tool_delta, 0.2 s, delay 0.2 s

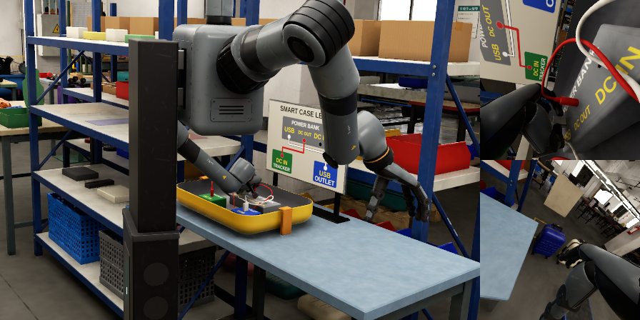R 360 390 1235, 0 100 0, 95 0 30, 96, tips 17 -13 122, 29 106 123, 6 107 125, -18 107 121. L 39 588 2079, -35 73 58, -65 26 -72, 3, tips 12 -32 107, 25 -58 110, 6 -45 64, -14 -43 56. Base. Camera 651, 1 22 98, 100 -4 0

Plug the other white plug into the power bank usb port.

R502501500500500500500 L499500499499500500497t505500498i500499496m500500506r500503506 B500500500
